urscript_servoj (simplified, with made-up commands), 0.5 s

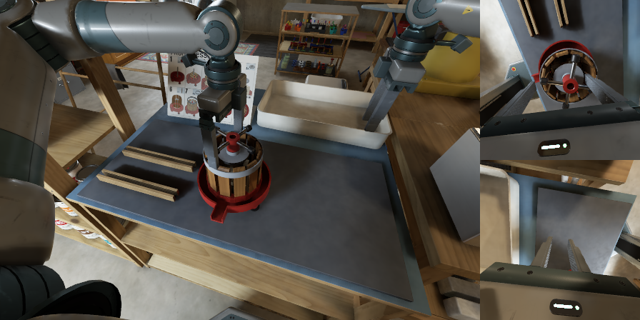R joints 112 30 -103 85 -72 90 -38, 670 -183 257, 0 0 -100, -100 1 0, 40. L joints 108 40 -92 120 106 -91 -18, 498 167 231, -1 0 -100, 99 -14 -1, 128. Torso joints 657. Base. Head 17 46. Camera 135 23 582, 66 20 -72, 29 -96 0
right: servoj([1.9532, 0.5304, -1.8023, 1.4753, -1.2483, 1.5676, -0.6558])
right: rq_move(176)
left: servoj([1.8819, 0.7018, -1.6144, 2.0967, 1.8560, -1.5928, -0.3200])
left: rq_move(0)
set_torso([0.657])
set_base([0.000, 0.000, 0.0000])
set_head([0.2900, 0.8019])

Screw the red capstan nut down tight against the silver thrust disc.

right: servoj([1.9536, 0.5317, -1.8018, 1.4772, -1.2481, 1.5670, -0.6553])
left: servoj([1.8896, 0.6554, -1.6199, 2.1006, 1.8635, -1.5665, -0.2104])
set_base([0.000, 0.000, -0.0004])
